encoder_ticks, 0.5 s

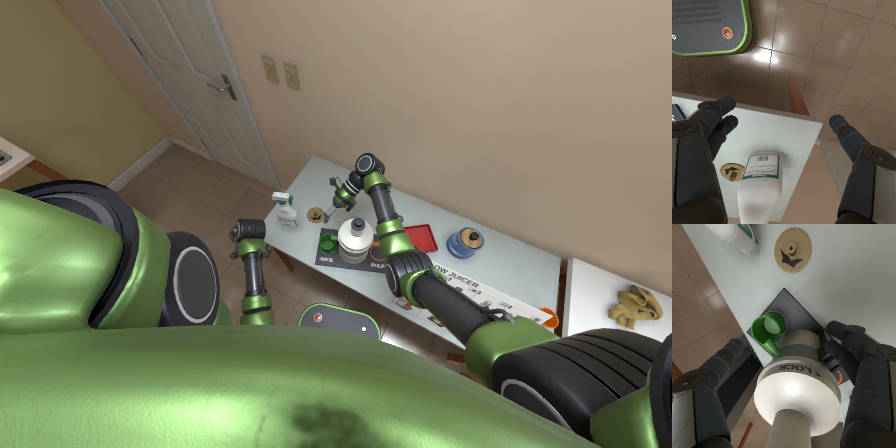R joints -25 27 70 52 -111 72, 503 105 203, -8 22 -97, 80 -57 -20, 91, tips 0 -55 145, 12 54 146, -12 54 147. L joints 25 -20 115 -34 -73 -120, 319 398 125, 0 0 -100, 15 99 0, 103, tips 0 60 146, 12 -60 147, -12 -60 147. Torso joints 667. Base. Camera 94 15 964, 43 10 -90, 22 -97 0
1759,2355,2841,2636,786,2868,91,0,-55,145,12,54,146,-12,54,147,2338,1818,3360,1666,1219,677,103,0,60,146,12,-60,147,-12,-60,147,667,0,0,2048

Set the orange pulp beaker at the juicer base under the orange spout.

2005,2218,3078,2744,828,3130,92,0,-55,145,12,54,146,-12,54,146,2338,1818,3359,1666,1219,678,104,0,61,145,12,-60,147,-12,-60,147,667,0,0,2048
